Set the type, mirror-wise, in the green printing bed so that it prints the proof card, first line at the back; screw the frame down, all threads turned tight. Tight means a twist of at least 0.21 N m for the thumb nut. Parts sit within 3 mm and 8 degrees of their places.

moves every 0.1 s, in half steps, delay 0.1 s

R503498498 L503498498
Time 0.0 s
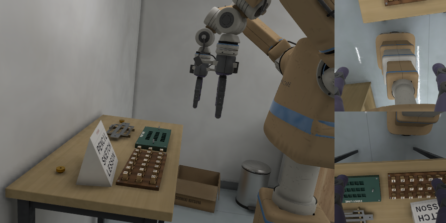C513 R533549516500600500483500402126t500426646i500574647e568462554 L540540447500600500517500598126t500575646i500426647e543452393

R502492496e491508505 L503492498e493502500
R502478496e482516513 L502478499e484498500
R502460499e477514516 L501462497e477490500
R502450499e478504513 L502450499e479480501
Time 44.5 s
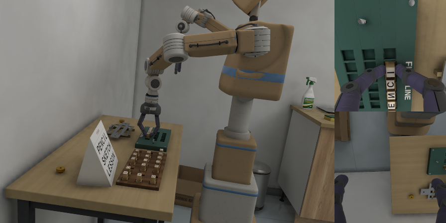C513 R517534647500600500484500401126t500426646i500574647e548457689 L488601559500600500400500509011t500514646i500487647e508503518

L504494500t500505500i500495500
L503486498i500495500
L501466495t500501500
L502448485
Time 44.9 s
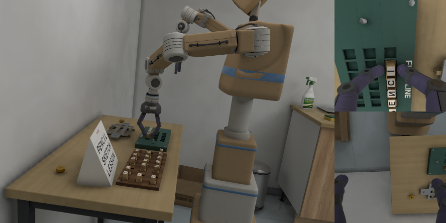C513 R517534647500600500484500401126t500426646i500574647e548457689 L488598559500600500400500509020t500519646i500482647e508501517

L505450443i500500499
L508464397
L509482364
L507492353e526482377
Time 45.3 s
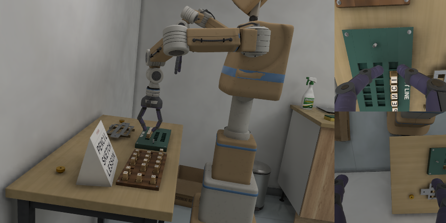C513 R517534647500600500484500401126t500426646i500574647e548457689 L489591542499600500400499509020t500519646i500482646e509495499

L508498355e534484389
L510498357
L509498359
L508504362
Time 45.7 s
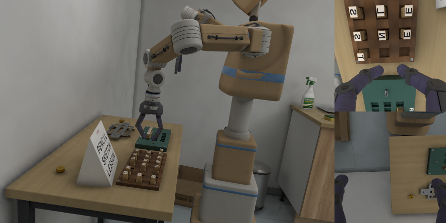C513 R517534647500600500484500401126t500426646i500574647e548457689 L491591512500600500400500509020t500519646i500482646e518492475

L507526400
R503498501 L507548438
L503550475
L501538495
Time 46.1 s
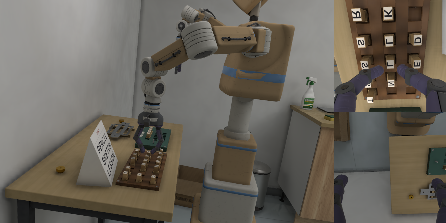C513 R517534647500600500484500401126t500426646i500574647e548457689 L491599496500600500400500509020t500519646i500482646e523496468

L501518502
L503504501
hold
hold
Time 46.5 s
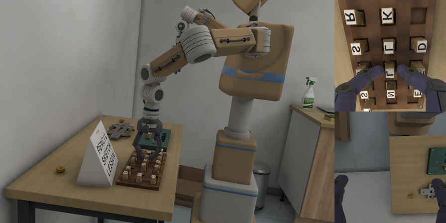C513 R517534647500600500484500401126t500426646i500574647e548457689 L491602496500600500400500509020t500519646i500482646e523498468

hold
hold
L502496503
L501496506
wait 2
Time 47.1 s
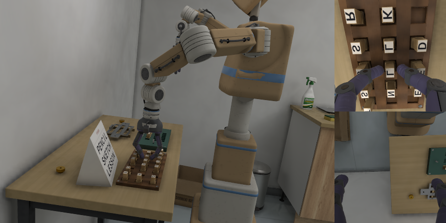C513 R517534647500600500484500401126t500426646i500574647e548457689 L491602497500600500400500509020t500519646i500482646e523498469

hold
Lt500494499i500504500
L504498502
Lt500494500i500504500
Lt500496500i500505500
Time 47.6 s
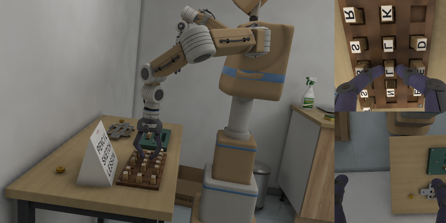C513 R517534647500600500484500401126t500426646i500574647e548457689 L491602497500600500400500509012t500514646i500485646e523498469

Lt500501500i500501500
Lt500498498i500505498
L503498501
Lt500495499i500505498
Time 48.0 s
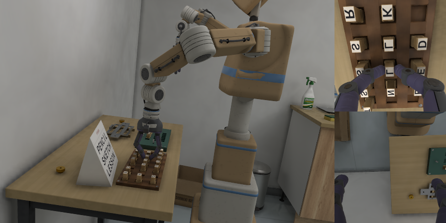C513 R517534647500600500484500401126t500426646i500574647e548457689 L491602497500600500400500509010t500513646i500486646e523498469

L503498501
L503498501
L503486501t500497499
L503464501
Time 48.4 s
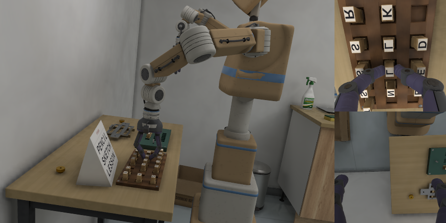C513 R517534647500600500484500401126t500426646i500574647e548457689 L491602497500600500400500509009t500512646i500486646e523498469

L501442518
L499432545e483464518
L496442579
L495468608
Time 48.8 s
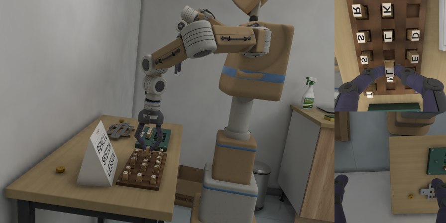C513 R517534647500600500484500401126t500426646i500574647e548457689 L491591503499600500400499509009t500513646i500486646e521491471

L496488626
L496496633
L496498633
L496498629
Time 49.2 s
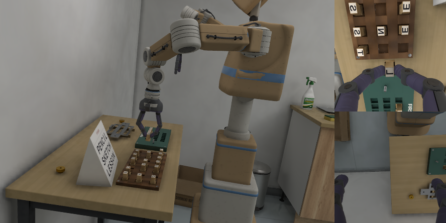C513 R517534647500600500484500401126t500426646i500574647e548457689 L489589528500600499400500509009t500513646i500486646e511493491

L497506619
L496520605
L498534571
L500538535
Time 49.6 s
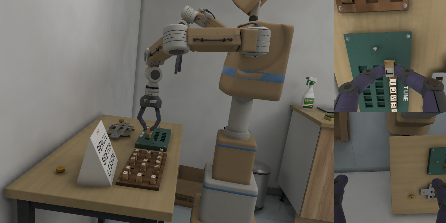C513 R517534647500600500484500401126t500426646i500574647e548457689 L488592552500600499400501509009t500513646i500486646e507498511

L502530508
L501514497
L502502496
hold
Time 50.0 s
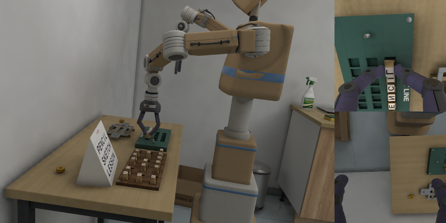C513 R517534647500600500484500401126t500426646i500574647e548457689 L488598554500600500400500509009t500513646i500486646e508501513

hold
hold
hold
L502498496
hold
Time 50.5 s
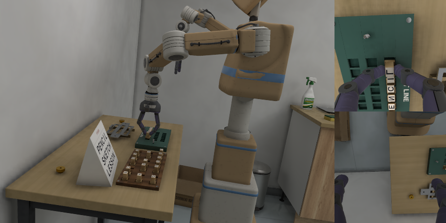C513 R517534647500600500484500401126t500426646i500574647e548457689 L488598554500600500400500509009t500513646i500486646e508501512

L502498496
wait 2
L503498498
L503502498
L502510499
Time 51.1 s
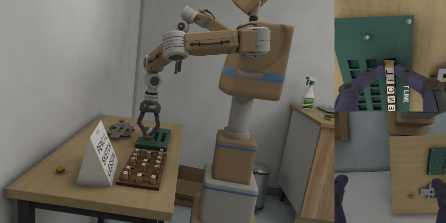C513 R517534647500600500484500401126t500426646i500574647e548457689 L488598554500600500400500509009t500513646i500486646e508501512

L502514499e499504514
L502510499
hold
L503498498
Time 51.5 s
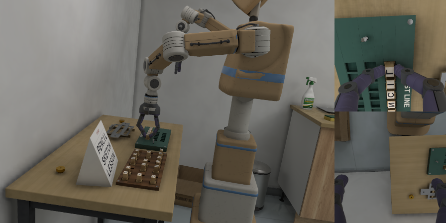C513 R517534647500600500484500401126t500426646i500574647e548457689 L487600554500600500400500509009t500513646i500486646e508501513

hold
hold
hold
L502498499t500498499i500502499
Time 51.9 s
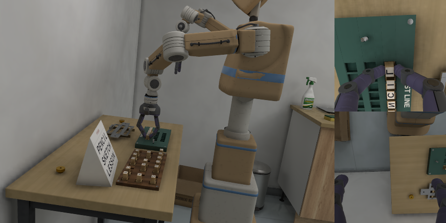C513 R517534647500600500484500401126t500426646i500574647e548457689 L488601554500600500400500509009t500513646i500486646e508501513

Lt500499500i500501500
Lt500502500i500498500
L504496500t500505500i500496500
L506494499
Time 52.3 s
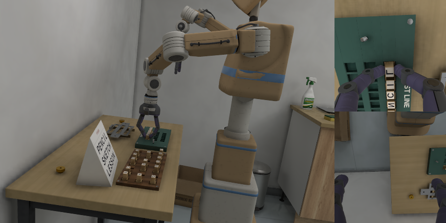C513 R517534647500600500484500401126t500426646i500574647e548457689 L488601554500600500400500509012t500514646i500485646e508501513

L505488497t500504500i500498500
L505466492i500499500
L509446483
L522450443
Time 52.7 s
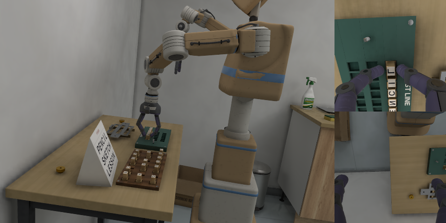C513 R517534647500600500484500401126t500426646i500574647e548457689 L488596553500600500400500509019t500518646i500483646e507498510

L534466398
L543484367
L547496360
L547500360
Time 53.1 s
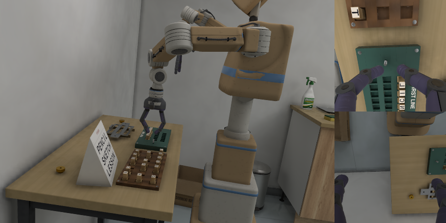C513 R517534647500600500484500401126t500426646i500574647e548457689 L495591532499600500400499509019t500518646i500482646e513494485

L546504367
L535526399
L523548437
L511552472e505520497
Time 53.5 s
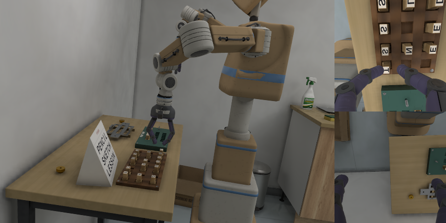C513 R517534647500600500484500401126t500426646i500574647e548457689 L503595508500600500400500509019t500518646i500482646e524496467

L505540492e497516507
L501518502
hold
hold
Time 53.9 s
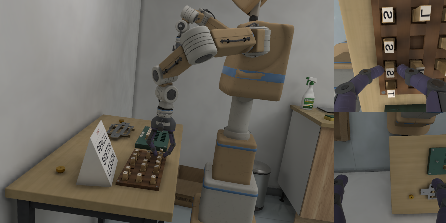C513 R517534647500600500484500401126t500426646i500574647e548457689 L503602505500600500400500509019t500518646i500482646e524498468

hold
hold
L502496503
hold
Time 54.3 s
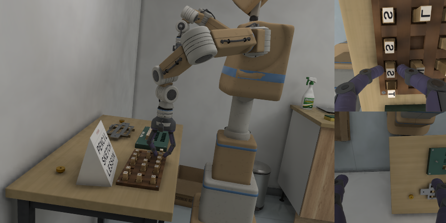C513 R517534647500600500484500401126t500426646i500574647e548457689 L503602505500600500400500509019t500518646i500482646e524498468

L502496503
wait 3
L501498502t500495500i500504500
L502500503
Lt500495500i500504500
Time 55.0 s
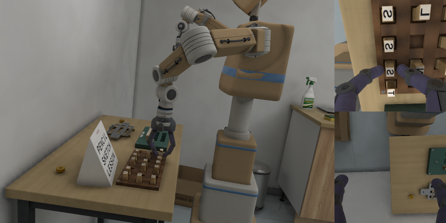C513 R517534647500600500484500401126t500426646i500574647e548457689 L503602506500600500400500509016t500516646i500484646e523498468

Lt500495500i500504500
L503498501t500495500i500505500
L503496501t500497499i500504499
L502476499t500498498i500505497
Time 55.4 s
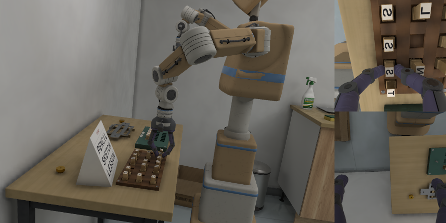C513 R517534647500600500484500401126t500426646i500574647e548457689 L503602506500600500400500509010t500512647i500486647e523498469

L501450506i500505497
L500434535
L499436568t500497499i500504499
L495456601
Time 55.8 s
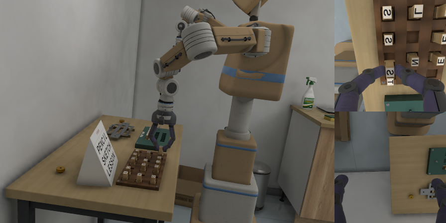C513 R517534647500600500484500401126t500426646i500574647e548457689 L503592510499600500400499509010t500513646i500487646e521493471

L493480623
L494496637e442504621
L495498639
L494496634
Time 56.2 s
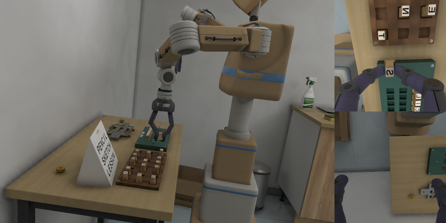C513 R517534647500600500484500401126t500426646i500574647e548456689 L501589535500600499400500509010t500513646i500486646e510494493

L496498638
L495498636
L494500630
L496512617
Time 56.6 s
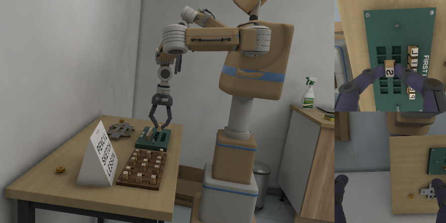C513 R517534647500600500484500401126t500426646i500574647e548456689 L500589563500600499400501509010t500513646i500486646e507496520

L496526598
L498536559
L499536522
L500524500
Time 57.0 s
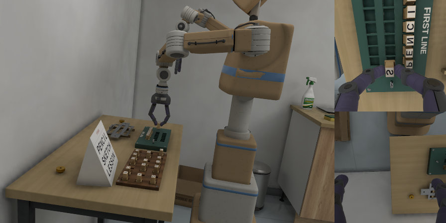C513 R517534648500600500484500401126t500426646i500574647e548456689 L499595581501600499400501509010t500513646i500486646e511501536

hold
L502500496
hold
hold
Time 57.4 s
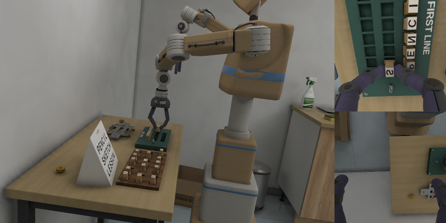C513 R517534647500600500484500401126t500426646i500574647e548456689 L499597581500600500400500509010t500513646i500486646e512502536

hold
L501496495
L503498493
L503498493
